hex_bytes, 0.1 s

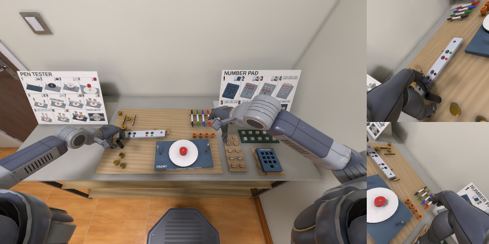R 139 462 331, 0 100 0, -34 0 94, 96, tips 15 -12 123, 21 106 124, 4 106 125, -13 107 122, -28 104 102. L -323 607 352, 0 100 0, -34 0 -94, 33, tips 15 -23 125, 24 -71 126, 6 -71 125, -10 -40 66, -21 -39 60. Base. Head 0 52. Camera 673, 0 79 62, 100 0 0

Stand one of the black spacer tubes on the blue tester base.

8008008008008008000008008008008008008008008008008008008008008008007F18067FE800800800A56800800800800800800800800800800800800800800800800800800800800
